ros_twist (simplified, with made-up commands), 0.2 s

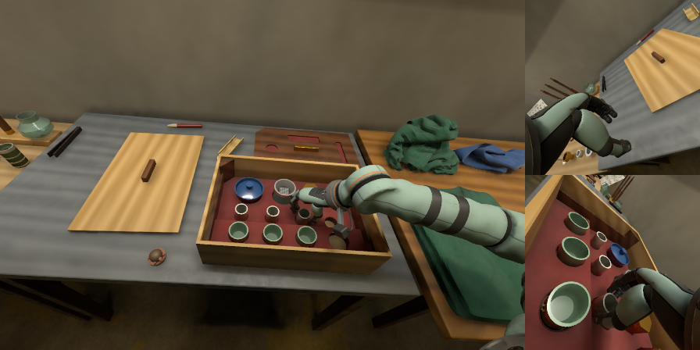R 436 -258 57, 1 -2 -100, 87 49 0, 38, tips 13 14 105, 18 65 106, 4 65 105. L 517 359 172, -1 -1 -100, -100 -1 1, 42, tips 12 -12 105, 18 -67 105, 3 -67 105. Base. Head -19 35. Camera 191 -29 524, 63 -27 -73, -32 -95 7

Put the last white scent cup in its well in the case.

right_twist: {linear: {x: 0.012, y: 0.006, z: 0.074}, angular: {x: 0.00, y: 0.00, z: 0.04}}
right_gripper: {position: 0.041}
right_thumb: {thumb_x: -0.001, thumb_y: -0.007, thumb_z: 0.000}
right_index: {index_x: 0.001, index_y: 0.005, index_z: 0.000}
right_middle: {middle_x: 0.000, middle_y: 0.006, middle_z: 0.000}
left_twist: {linear: {x: 0.000, y: 0.000, z: 0.000}, angular: {x: 0.00, y: 0.00, z: 0.00}}
left_gripper: {position: 0.042}
left_thumb: {thumb_x: 0.000, thumb_y: 0.000, thumb_z: 0.000}
left_index: {index_x: 0.000, index_y: 0.000, index_z: 0.000}
left_middle: {middle_x: 0.000, middle_y: 0.000, middle_z: 0.000}
cmd_vel: {linear: {x: 0.000, y: 0.000}, angular: {z: 0.00}}
head: {pan: 0.00, tilt: 0.00}
